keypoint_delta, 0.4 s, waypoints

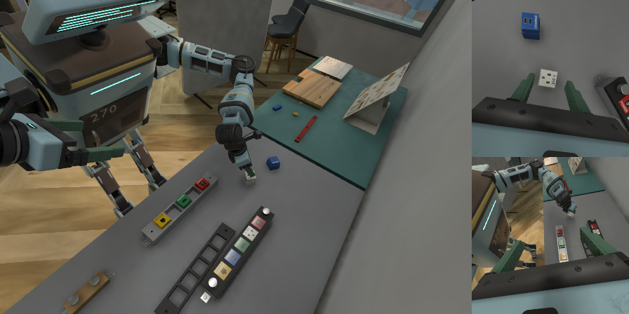R -235 339 332, 46 55 69, 84 -3 -54, 110. L 129 708 596, 47 88 8, 18 0 -98, 60. Base. Camera 805, 8 74 67, 99 -10 0

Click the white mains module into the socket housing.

R500500500 L508509502500500502498500502
